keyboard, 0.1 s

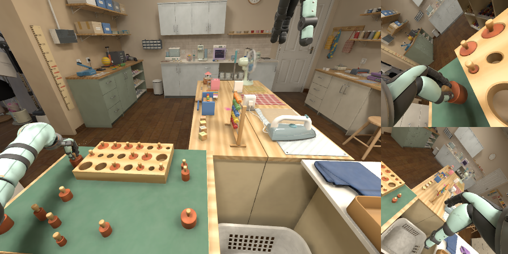R 147 4 268, 1 100 0, 13 0 99, 81, tips 13 -10 103, 18 89 104, 3 90 105. L -523 446 531, 0 100 0, 23 0 -97, 8, tips 13 -28 105, 20 -48 105, 5 -51 105. Base. Head 7 20. Camera 511, -1 50 86, 100 2 0

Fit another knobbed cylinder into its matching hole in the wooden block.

L> x8 middle 0 2 0
